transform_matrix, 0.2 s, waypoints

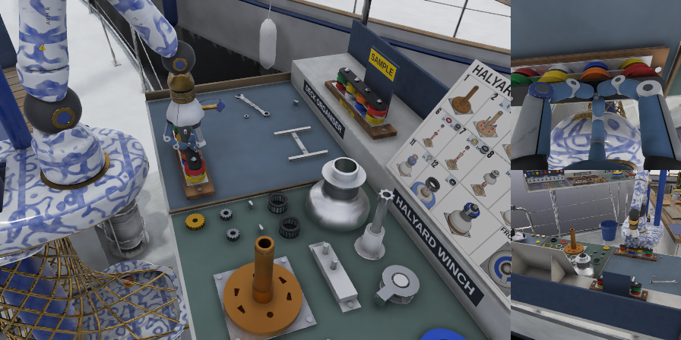R 340 -11 932, 0 0 -100, -64 -76 0, 10, tips 0 -12 132, 13 3 133, -9 10 133. Base. Camera 178 -838 1577, 29 69 -66, 92 -38 1
matrix: 0.764 -0.645 -0.002 0.340 -0.645 -0.764 0.001 -0.011 -0.003 0.000 -1.000 0.932; gripper: 0.010; thumb: 0.000 -0.012 0.132; index: 0.013 0.003 0.133; middle: -0.009 0.010 0.133
base: 0.000 0.000 0.000

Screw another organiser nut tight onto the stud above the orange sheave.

matrix: 0.727 -0.687 -0.002 0.340 -0.687 -0.727 0.002 -0.011 -0.003 0.000 -1.000 0.935; gripper: 0.000; thumb: 0.000 -0.010 0.130; index: 0.007 0.001 0.129; middle: -0.005 0.006 0.130
